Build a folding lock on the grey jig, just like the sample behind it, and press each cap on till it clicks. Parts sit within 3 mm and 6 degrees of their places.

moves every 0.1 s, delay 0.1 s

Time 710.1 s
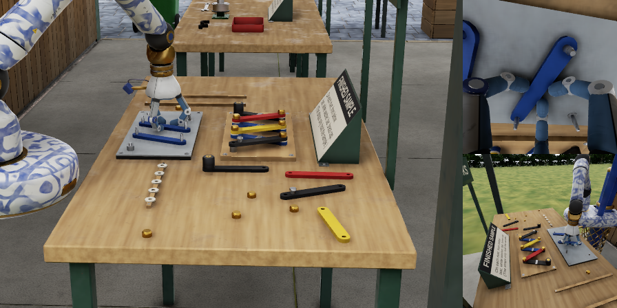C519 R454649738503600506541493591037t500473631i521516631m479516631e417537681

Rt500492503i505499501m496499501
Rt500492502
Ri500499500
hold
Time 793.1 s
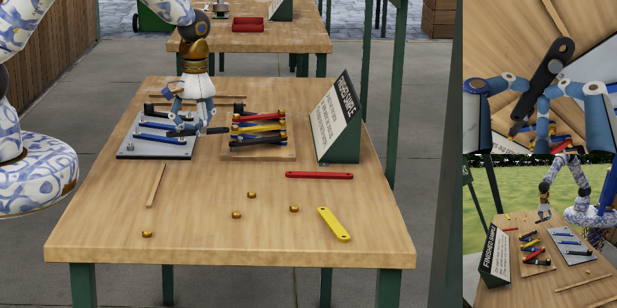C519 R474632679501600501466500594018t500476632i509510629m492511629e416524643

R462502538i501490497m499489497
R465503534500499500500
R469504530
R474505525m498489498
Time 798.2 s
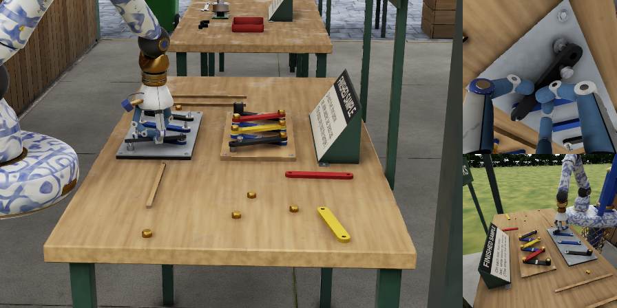C519 R451645700498600506464494593011t500482631i503502624m493517631e416525654

R499499500496500499500t500491501i513508505m489501501
Rt500487503i520511507m484501501
Ri519511507m484500501
Ri514507505m489499501
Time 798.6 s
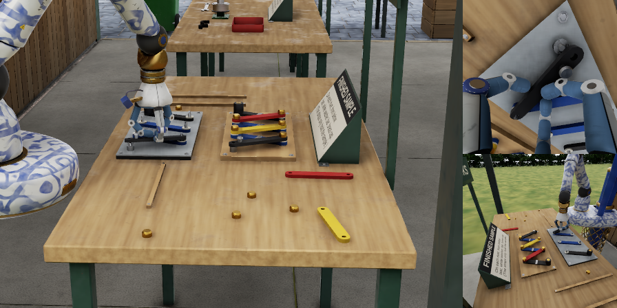C519 R451645700500600501464499593027t500474632i512508627m484518632e415524655

Ri511505504m494498500
Ri510505504
R500501500t500499500i511505505m497500501
R500501501500503499500i511505506
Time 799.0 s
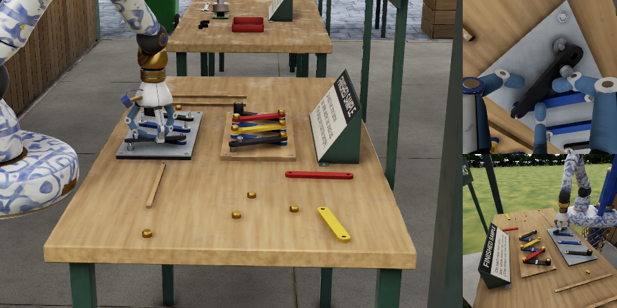C519 R451644700500600501464499593045t500468633i524514630m473516633e415524655

R499502503500507499500i510504506
R499502504500508499500i508504506
R500502503500507499500
R500502502500505499500i498499500
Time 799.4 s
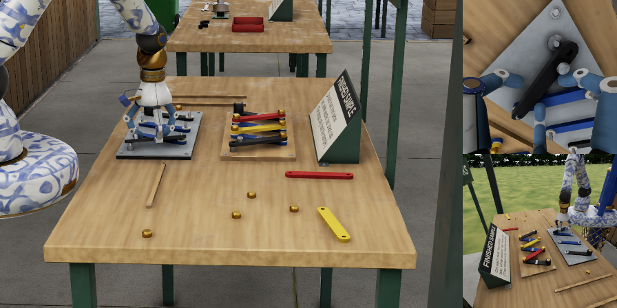C519 R451645702501600501473500596054t500467633i534519636m471517634e414524657

R500503501i494497497
R500503500
R500503500
hold
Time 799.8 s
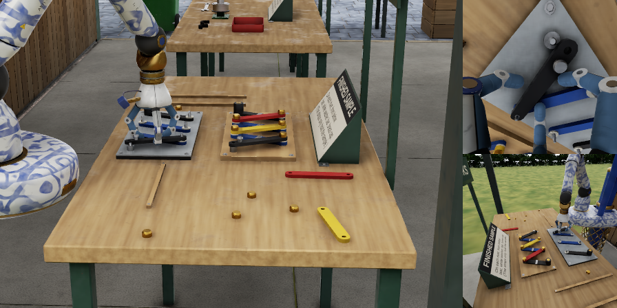C519 R451646702501600501476500597051t500467633i531517635m471517634e415525658

hold
hold
R500500500500501501500t500504499i495497498m504497499
R500501500500502501500
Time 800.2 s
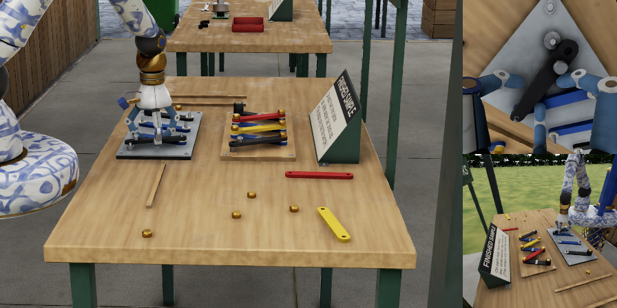C519 R451646702501600501476500597049t500468633i529516634m472516634e415525658

R500502500500502500500
R499502501500502500500i495498500m504498500
Rt500501500i496498500m505498500
Ri496498500m505498500
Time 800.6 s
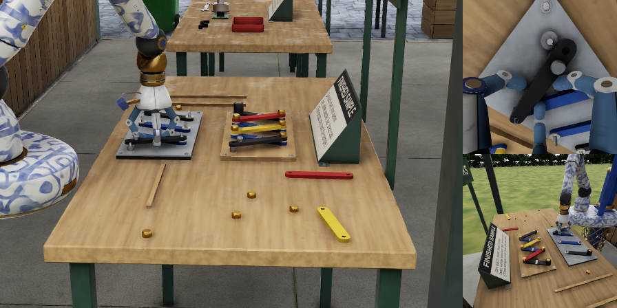C519 R451647702500600501479499598039t500471632i523513633m477513633e416525659

Rt500503500i496497500m505497500
Rt500505500i496497500m504497500
Rt500505500i496498500m505497500
Rt500501500i496498500m505497500
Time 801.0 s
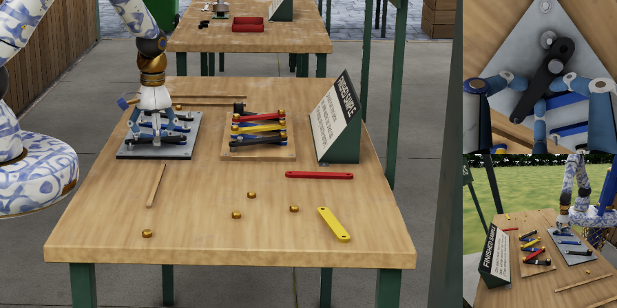C519 R451647702500600501479499598030t500475633i519511633m481511633e416525659

Rt500499500i501500500
Ri501500500m505496499
Rm505496499
Rm505496499
R500499500m505496499
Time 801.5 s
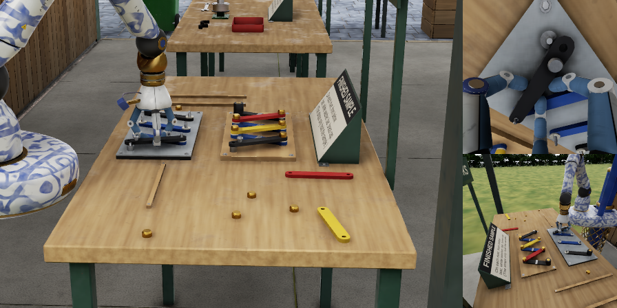C519 R451647702500600501479499598028t500473633i519511633m486510634e416525659

R500498500500501502500m505495499
R500497500m506495499
R500497499500500502500m506495498
R499497499500500502500m507494497
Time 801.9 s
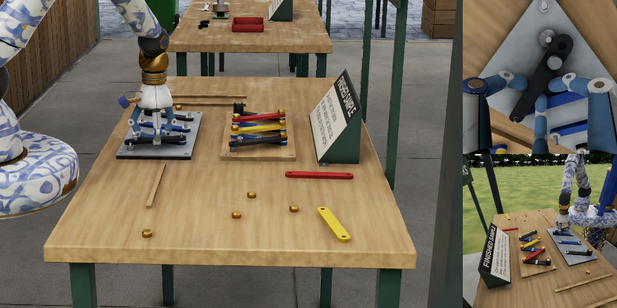C519 R451646702498600500479499598026t500472633i519511633m489508635e416526658

R500497499499499502500m507494497
R500498498499497501500t500504499i499499499m503496497
R500499497500496501500t500508497i495497497m506494494
R500499496500495501500t500511495i491495494m509492490
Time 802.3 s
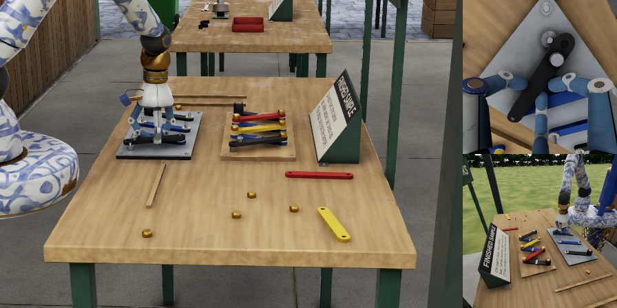C519 R451645702496600499477500597024t500473634i519511633m491508635e417526658

R501500496500494500500t500511494i489494493m512490488
R501500496500494499500t500510495i492493495
R500499496500495499500t500510495i495492496m510489491
R500499496500497500500t500510495i498491498m509488492
